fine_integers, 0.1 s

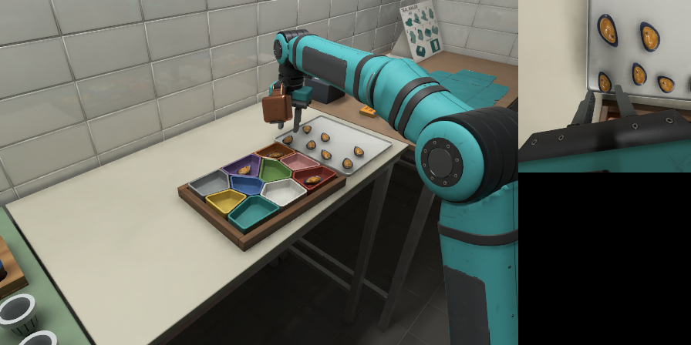R 842 -198 59, 0 0 -100, -89 -46 0, 36. Camera 146 433 539, 66 -50 -57, -60 -80 0
84205,-19838,5903,-26788,16360,-5,3641

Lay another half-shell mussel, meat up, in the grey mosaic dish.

84200,-19932,4908,-26788,16358,5,3641
